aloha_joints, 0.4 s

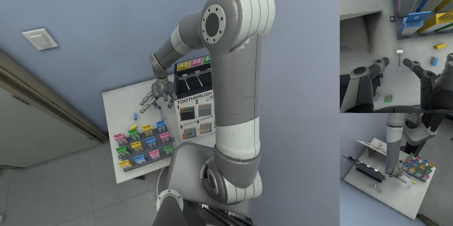R joints -25 36 18 111 -23 57 -82, 382 299 142, -25 -10 -96, -39 92 1, 36, tips 0 -31 176, 30 125 157, 0 29 179, -30 125 157. Torso joints 833. Base. Head 14 64. Camera 0 172 881, 42 10 -90, 24 -97 0
[-0.438, 0.636, 0.314, 1.934, -0.393, 0.996, -1.423, 0.24, 0.000, -0.031, 0.176, 0.030, 0.125, 0.157, 0.000, 0.029, 0.179, -0.030, 0.125, 0.157, 0.833, 0.000, 0.000, 0.000, 0.243, 1.122]

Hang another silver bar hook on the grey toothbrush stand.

[-0.453, 0.778, 0.307, 1.888, -0.347, 0.977, -1.440, 0.24, 0.000, -0.030, 0.176, 0.030, 0.124, 0.156, 0.000, 0.028, 0.178, -0.030, 0.125, 0.157, 0.834, 0.000, 0.000, 0.000, 0.242, 1.121]
